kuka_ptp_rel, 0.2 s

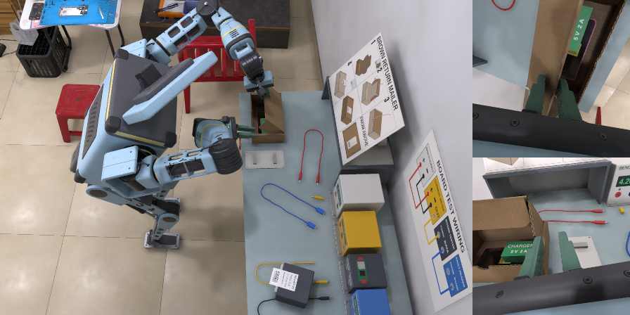R joints 142 5 -121 130 -152 101 125, 493 -12 117, 96 5 -26, 8 -99 12, 23. L joints 145 35 -103 104 93 -80 -22, 552 148 152, 32 0 -95, -95 0 -32, 19. Torso joints 360. Base. Camera 402 -1023 1679, 1 50 -87, 100 -3 0

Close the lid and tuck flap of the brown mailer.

R: PTP_REL {A1 4.19, A2 3.20, A3 -0.88, A4 1.29, A5 2.49, A6 -7.12, A7 -7.68}
R: GRIP(28.0)
L: PTP_REL {A1 0.56, A2 2.34, A3 -2.28, A4 9.69, A5 -10.71, A6 3.40, A7 9.46}
L: GRIP(17.1)
